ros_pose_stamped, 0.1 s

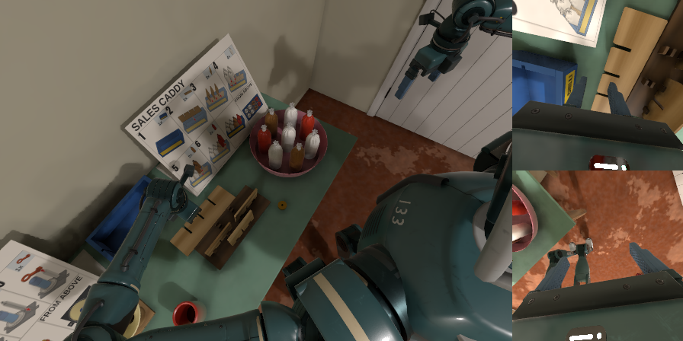R 367 -333 231, 0 0 -100, 0 -100 0, 110. L 437 374 58, 16 1 -99, -88 -45 -15, 39. Base. Camera 121 276 762, 41 -18 -89, -49 -87 -5
right_pose: {position: {x: 0.3667, y: -0.3330, z: 0.2308}, orientation: {x: 1.000, y: 0.000, z: 0.000, w: 0.000}}
right_gripper: {position: 0.1100}
left_pose: {position: {x: 0.4365, y: 0.3739, z: 0.0581}, orientation: {x: -0.848, y: 0.524, z: -0.066, w: 0.045}}
left_gripper: {position: 0.0390}
base: {forward: 0.0000, left: 0.0000, turn_left: 0.000}

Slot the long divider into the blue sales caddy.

right_pose: {position: {x: 0.3666, y: -0.3328, z: 0.2309}, orientation: {x: 1.000, y: 0.000, z: 0.001, w: 0.000}}
left_pose: {position: {x: 0.4042, y: 0.4125, z: 0.0662}, orientation: {x: -0.832, y: 0.555, z: -0.021, w: 0.014}}
left_gripper: {position: 0.0790}
base: {forward: 0.0001, left: 0.0000, turn_left: 0.000}
